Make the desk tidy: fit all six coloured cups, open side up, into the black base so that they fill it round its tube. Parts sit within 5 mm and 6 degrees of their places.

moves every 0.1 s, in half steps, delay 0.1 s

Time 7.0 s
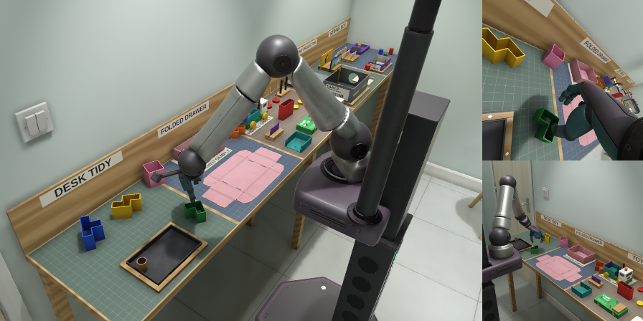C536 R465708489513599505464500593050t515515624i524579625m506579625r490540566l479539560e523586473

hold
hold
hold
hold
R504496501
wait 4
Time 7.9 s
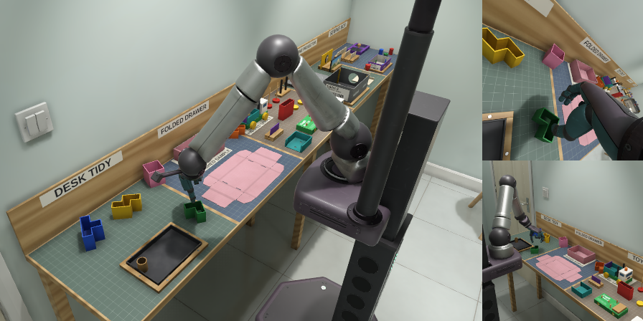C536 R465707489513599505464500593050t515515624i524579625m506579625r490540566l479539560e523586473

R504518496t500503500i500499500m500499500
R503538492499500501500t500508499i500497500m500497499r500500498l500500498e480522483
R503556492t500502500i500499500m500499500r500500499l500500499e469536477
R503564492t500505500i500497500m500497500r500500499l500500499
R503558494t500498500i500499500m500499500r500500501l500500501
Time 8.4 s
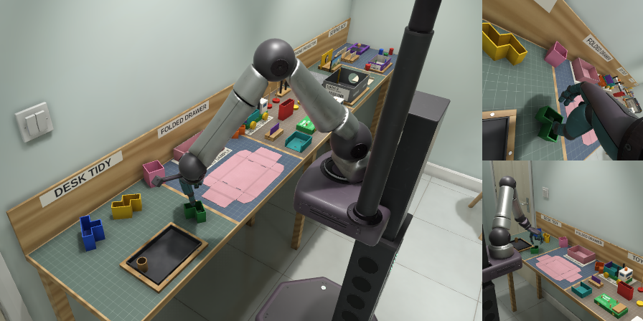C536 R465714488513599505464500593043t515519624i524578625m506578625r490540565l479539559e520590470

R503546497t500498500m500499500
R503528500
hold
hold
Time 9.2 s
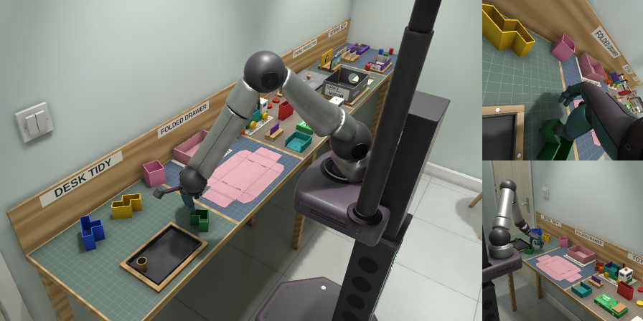C536 R465721487513599505464500593044t515517624i524577625m506576625r490540566l478539559e516594469

R504438499500512500500
R507424496500522500500
R516422479500540500500e528470503
R526436461499550499500e520482492
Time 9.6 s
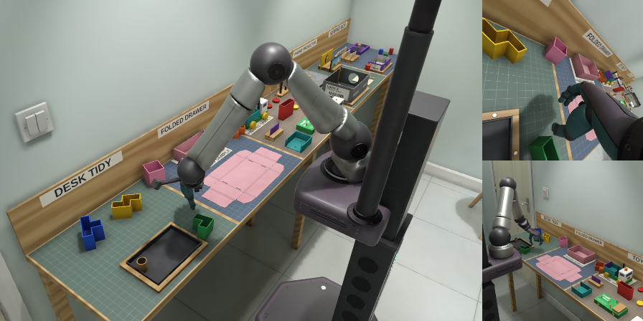C536 R465712487513599504471500596045t515516624i524577625m506577625r490540566l478539560e520590471

R530472454500544497500
R526506461500530497500
R519524476
R510524490500506500500
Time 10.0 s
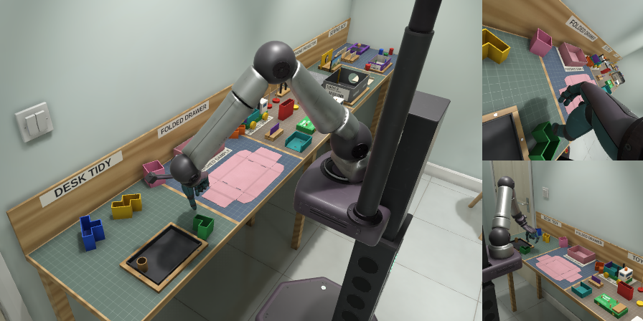C536 R470708480514599501494500600045t515516624i524577625m506577625r490540566l478539560e521589469

R506516497
hold
hold
hold
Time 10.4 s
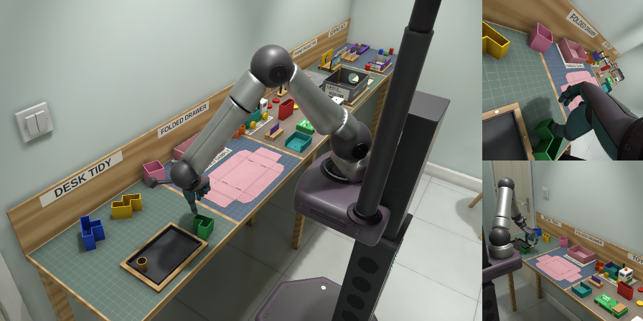C536 R470711479514599501495500600045t515516624i524577625m506577625r490540566l478539560e520590468

hold
R503490500500490503500t500498500i500503500m500502500
R503482500500478506500
R504480499498458510500i500502500
R506484500497440511500
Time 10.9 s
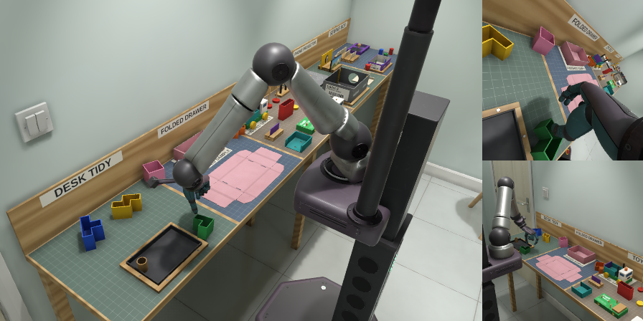C536 R470709480512599502485500599049t515515624i524579625m506579625r490540566l478539560e523587468

R506486500494426514500e552454499
R506488500493418515500
R507488499491412517500
R509488497488412517500
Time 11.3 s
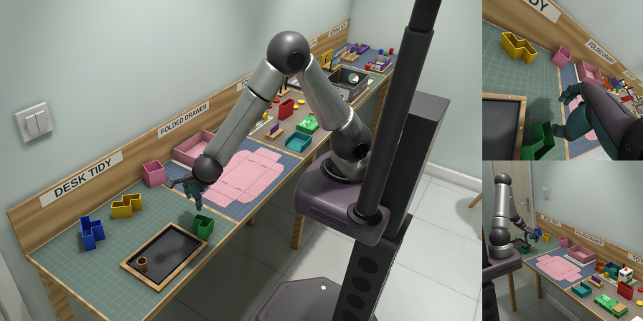C536 R469707480502600502444500583049t515515624i524579625m506579625r490540566l478539560e531580469

R510490496487420513500e545472492
R511494495489432508500e531480503
R511496497489440505500e515484538
R509496497490442504500e503486589
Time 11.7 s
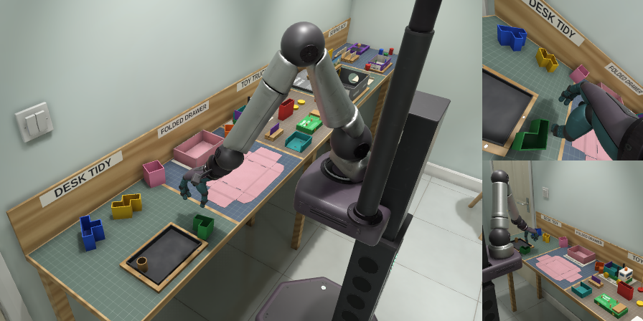C536 R470706479496600495416499554049t515515624i524579625m506579625r490540566l478539560e537576470

R507496499489442503500e497490626
R506494497487440504500
R503492494486436505500
R503492494484434504500
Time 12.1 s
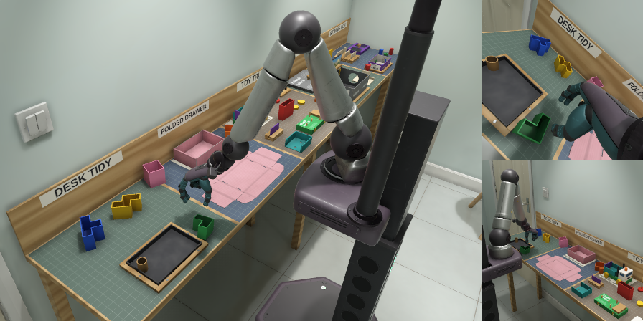C536 R471706478498599488403501524049t515515624i524579625m506579625r490540566l478539560e537575491

R501492496484432504500
R500492494483428503500
R499494496482422501500
R496492496480418500500
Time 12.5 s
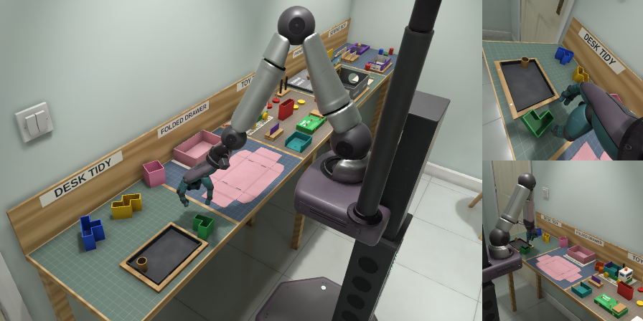C536 R472706476505598480401502485049t515515624i524579625m506579625r490540566l478539560e538582520

R496492499482414498500
R494492497482410495500
R494494497483408494500
R496498496483410491500
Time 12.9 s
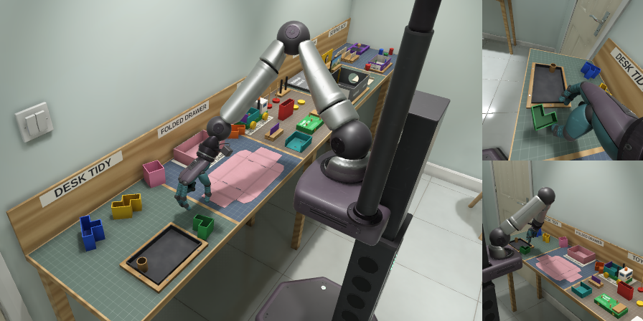C536 R472705475520595477420502440049t515515624i524579625m506579625r490540566l478539560e540603546

R500502494485414490500
R503512492489428489500
R504522487490444490500
R506528489496464493500
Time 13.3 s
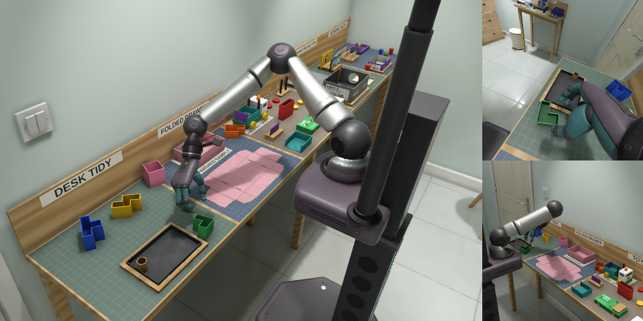C536 R472706475534592482452500412049t515515624i524579625m506579625r490540566l478539560e532619550

R504528493
R504520496499492499500
R503512500
hold
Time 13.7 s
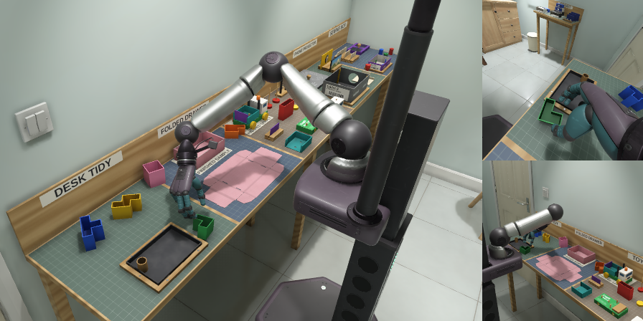C536 R472710474537591483459500409049t515515624i524579625m506579625r490540566l478539560e529624550

hold
hold
hold
R503518500500488500500t501502500i500499500
R503538497500478500500t501506500i500497500m500498500r500500499l501500499
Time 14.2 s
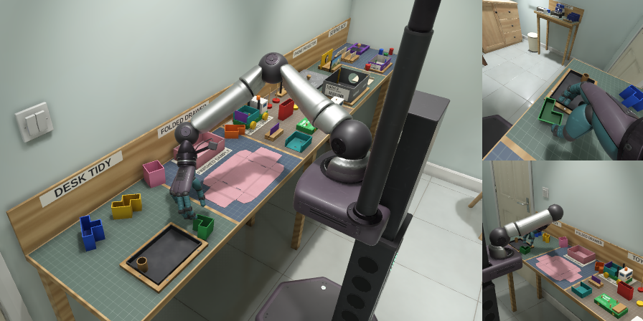C536 R472711474537591484461500408049t515515624i524579625m506579625r490540566l478539560e528625549

R503554497501480499500t500502500m500497500r500501500l501500500
R501558499t500504500m500498500
R503546500t500499500r500500501
R503532500
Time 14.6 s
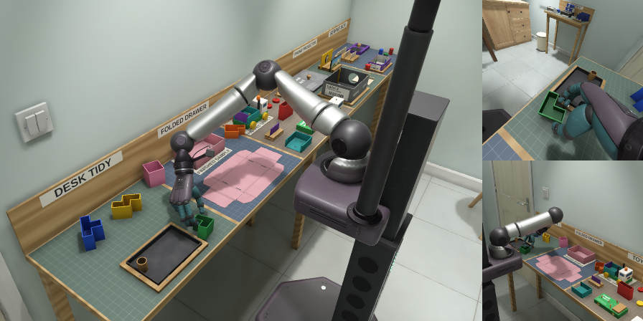C536 R472720473539591487469500405043t515519624i524576625m506577625r490540566l479539559e524631548

hold
hold
hold
hold
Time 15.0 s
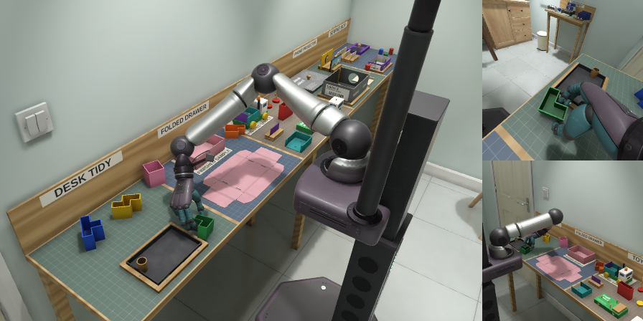C536 R472722473539591488469500405044t515517624i524576625m506577625r490540566l479539560e523633547

Rt500505500i500495500m500495500
hold
Ri500495500
Rt500504500i500495500m500495500
Rt500504500i500495500
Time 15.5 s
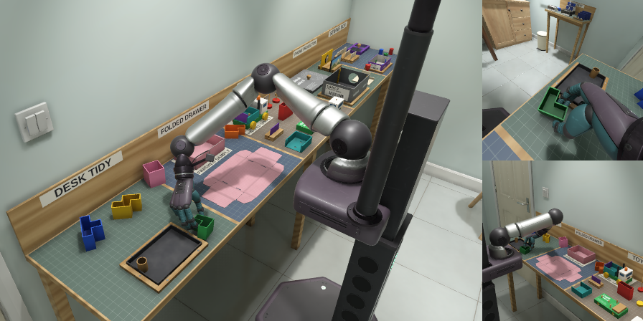C536 R472722473539591488469500405033t515522624i524570625m506571625r490540566l479539560e523633547

Rt500504500i500495500m500496500
Rt500504500i500495500m500495500
Rt500499500i499500500
Rt500504499i499499499m500499499r500500499
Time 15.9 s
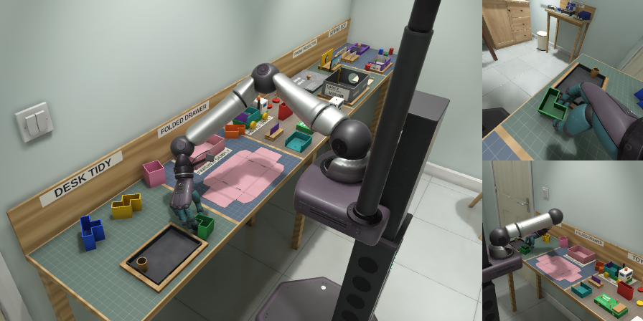C536 R472722473539591487469500405027t515524625i524566626m506567626r490540566l479539560e523633547

Rt500509498i499497499m500498499r500500497l500500498
R503496500t501512497i500495499l500500497
R503478500t501510498m500497499r500500497
R504454496500506500500t501510498i500495499m500495498r500500497l501500497
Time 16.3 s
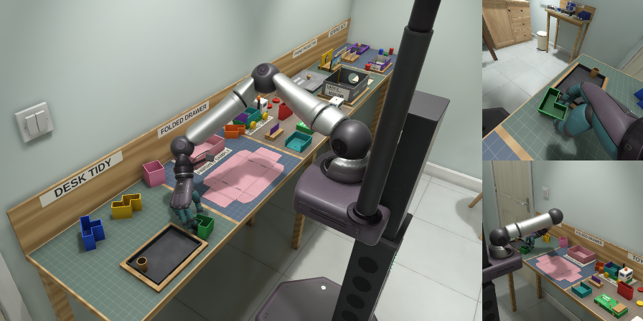C536 R472721473539591487469500405026t515526624i524566625m507568625r490540563l479539557e523632548

R507432485500526500500t501509498r500500497
R512420469500550500500r500500497l501501498
R518426452500572500500r500500497l500500498
R519438437500584500500
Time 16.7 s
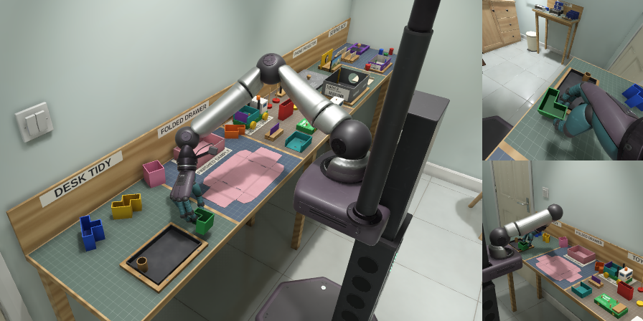C536 R473710469535591480449501414025t515526624i524566625m507567625r490540560l479540554e529620549

R522454425499590501500r500501497l500500498
R521464418499592501500
R514472417499594501500
R504476415499594501500i499494498r499501499l500501499
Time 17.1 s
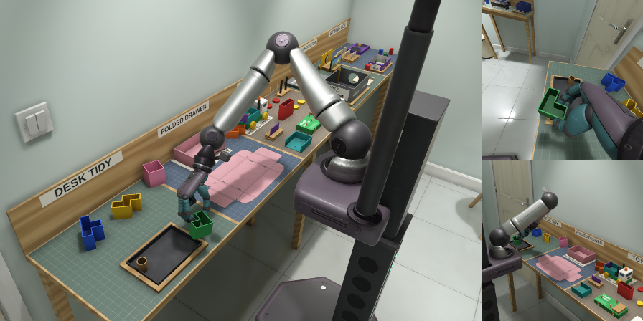C536 R476704455522591465414501449025t515526624i524566625m507567625r491541557l479540552e533600538

R489480416499594501500e476380300
R473482420500594503500e477406289
R457486430500594503500i499495499r500502499l500501499e482434289
R447490437503594503500e488460298
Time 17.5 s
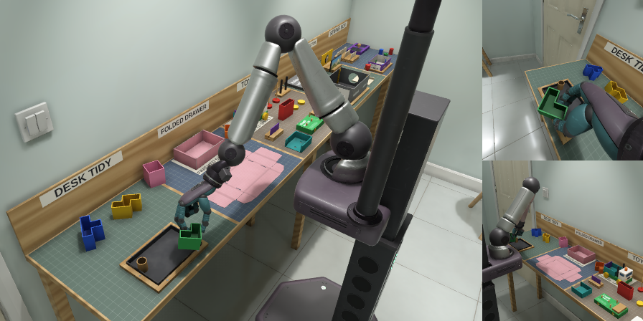C536 R473702443504591458400501492025t515526624i524566625m507567625r490541557l478541551e530586514

R437496441503592503500
R433502440503588503500
R441520445503568500500
R451538453501544499500
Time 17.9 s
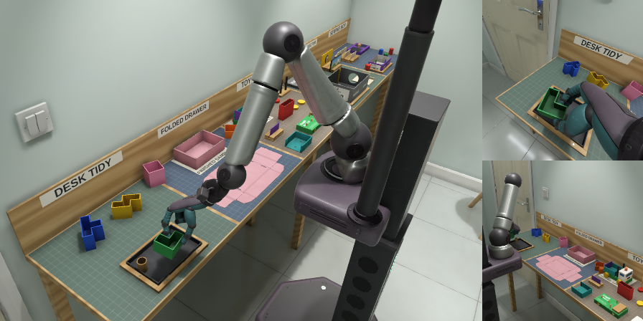C536 R461701433483591462409500541025t515526624i523566625m507567625r490543556l478542551e527581485

R469544468501524499500
R483538483
hold
hold
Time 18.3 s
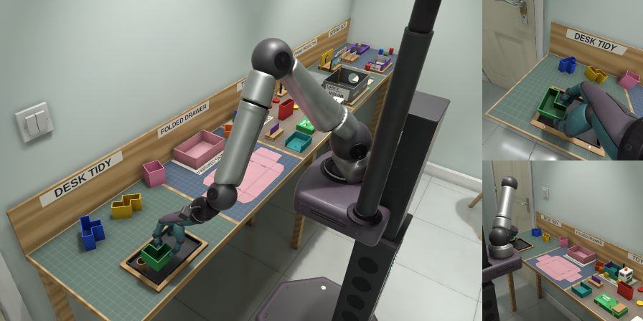C536 R456708428478591465416500554025t515526624i523566625m507567625r490543556l478542551e520589474

R503504500
hold
hold
hold
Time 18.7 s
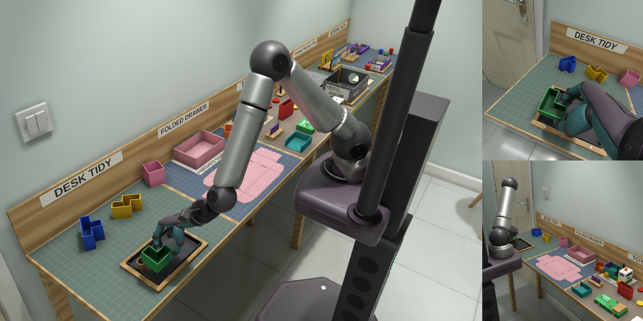C536 R456709428478591465416500554025t515526624i523566625m507567625r490543556l478542551e520589474

hold
R500498503493502498500
R500498506487504496500
R499506504
R501514501
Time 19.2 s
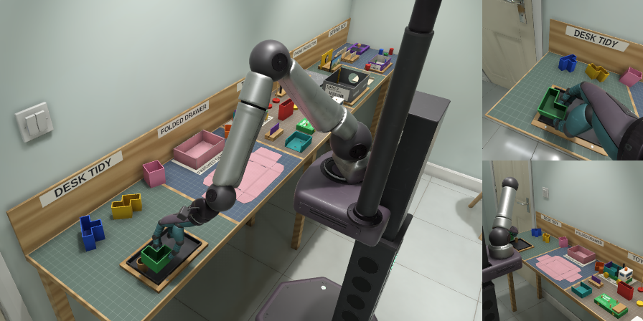C536 R455709429479590462417504556025t515526624i523566625m507567625r490543556l478542551e519589476

R501520499
R503522500
R500524506
R500528511
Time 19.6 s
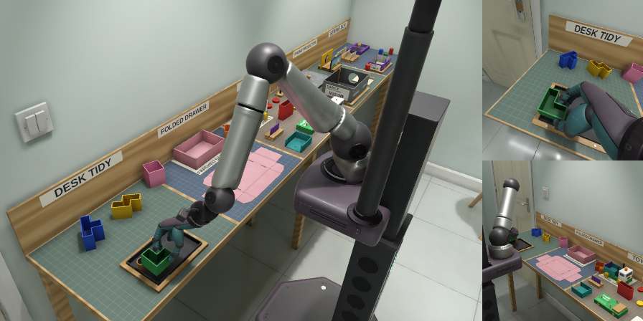C536 R455713428479590461417505556025t515526624i523566625m507567625r490543556l478542551e517592475

R500528511
R501530507
R501530499
R502534493
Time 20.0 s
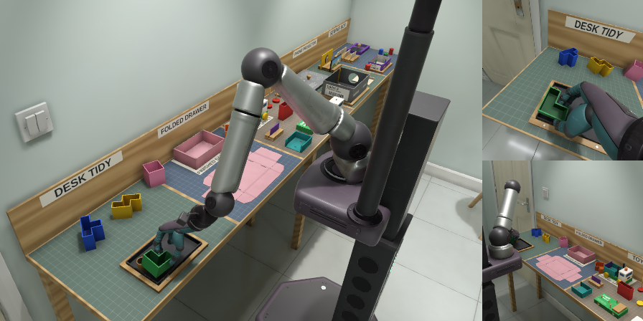C536 R455717430479590461417505556026t514525624i523565625m507567625r490543556l478542551e514596475

R502528493t503511498m499497499
R501518496
R501508499
hold
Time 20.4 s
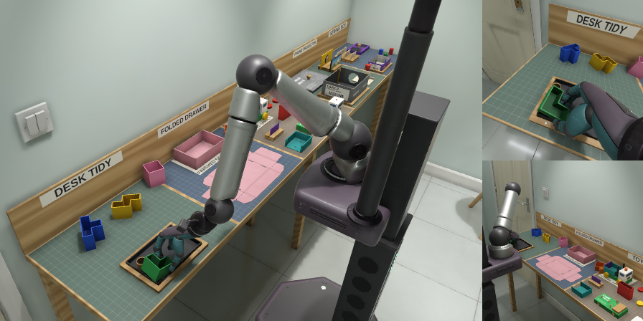C536 R455721429479590461417505556026t515525624i523566625m506566625r490543556l478542551e512598474

hold
hold
R503486500
R503470500
R503454500
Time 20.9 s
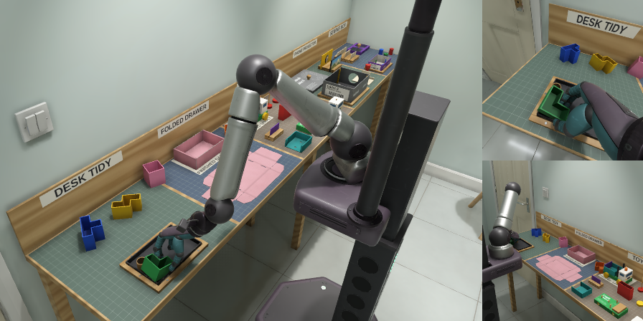C536 R455720429479590461417505556026t515526624i523566625m506566625r490543556l478542551e512598474

R501446501
R501448501
R503454500
R503468500
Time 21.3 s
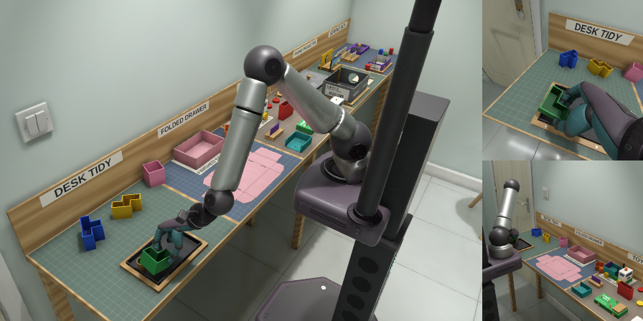C536 R455713429479590461417505556025t516526624i523566625m506567625r490543556l478542551e516593475

hold
hold
hold
hold
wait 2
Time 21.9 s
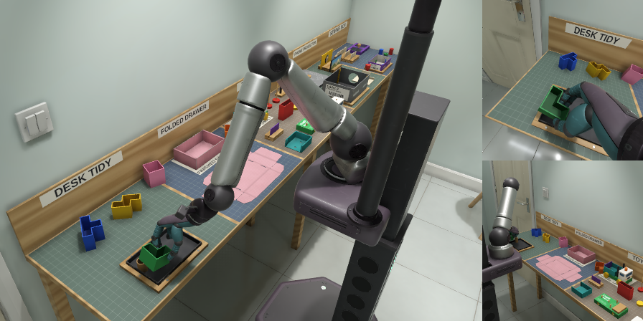C536 R455710429479590461417505556025t516526624i523566625m506567625r490543556l478542551e519590476

R500498500506498489500
R499500499512496480500
R499498496517492472500t500509498i499493498
R499498493517492469500
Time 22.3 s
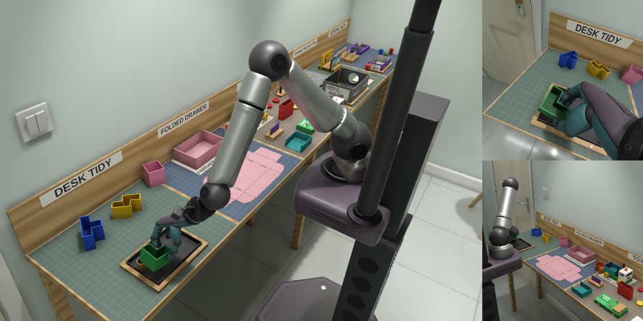C536 R455710429487593465417509555025t516526624i523566625m506567625r490543556l478542551e519590475

R499500493517492469500
R500500494516492471500
R501502496512494478500
hold
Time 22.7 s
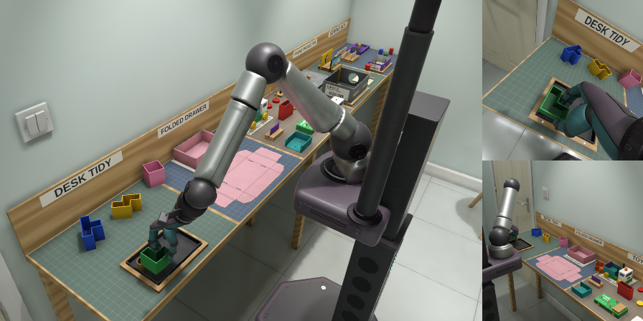C536 R454710428504596474417518553025t515526624i523566625m506567625r490543556l478542551e516592477

hold
R504498501501498499500
hold
hold
R503498500
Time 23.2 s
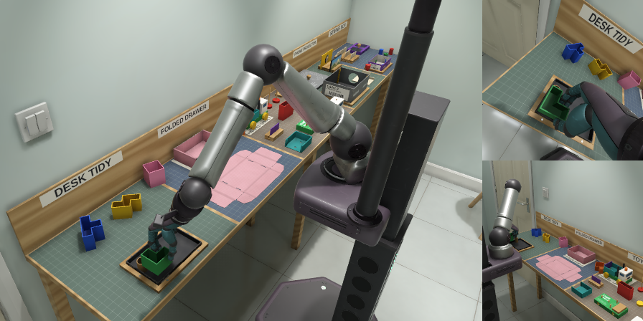C536 R455710428506597475417519552025t515526624i523566625m506567625r490543556l478542551e516593477

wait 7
R501504501500502500500
R501510501
R501516501
R501516501500502500500
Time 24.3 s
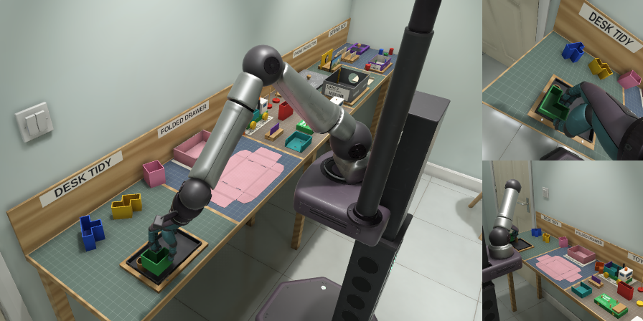C536 R455712428506597475417519553025t515526624i523566625m506567625r490543556l478542551e515594477

R501518504
R501518507
R501518507
R501514504
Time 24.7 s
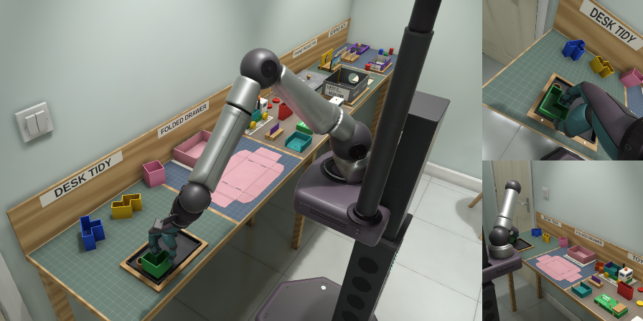C536 R454715429506597475417519553025t515526624i523566625m506567625r490543556l478542551e514596476

hold
R501504501
hold
hold
